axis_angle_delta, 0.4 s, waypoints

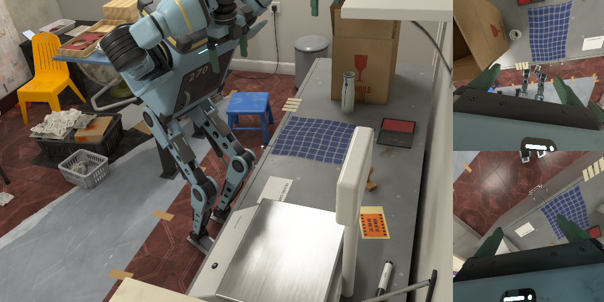R 402 -154 348, 0 0 -100, 0 100 0, 110. L 510 182 420, 0 0 -100, 0 -100 0, 110. Base. Camera 1298 -992 921, -61 53 -59, 71 69 -12

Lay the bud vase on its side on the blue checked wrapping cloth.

right position: 0.1 -0.2 -0.1; rotation: 0.85 0.51 0.16 0.1
left position: 0.1 -0.2 0.0; rotation: 0.95 0.28 0.10 0.1
base: 1.1 -4.3 6.9
